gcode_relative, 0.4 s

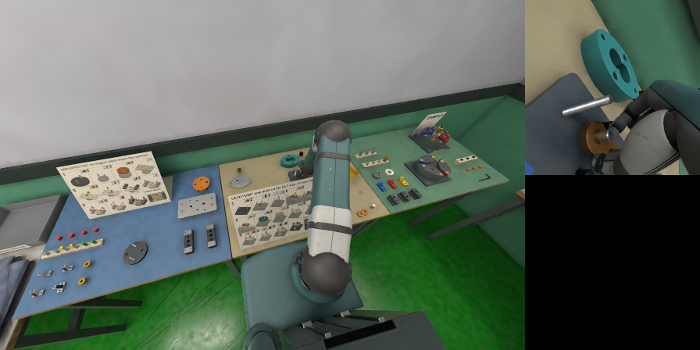R 613 -226 40, 0 -31 -95, 100 1 0, 11, tips 15 29 124, 15 64 125, 7 45 62. Base. Camera 13 158 900, 59 -12 -80, -20 -98 0

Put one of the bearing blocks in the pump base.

G91 G1 X0.0 Y0.0 Z0.0 A0.0 B0.0 C0.0 S9.3
M100 (thumb) -1.6 -15.6 4.2
M100 (index) -2.5 14.2 4.1
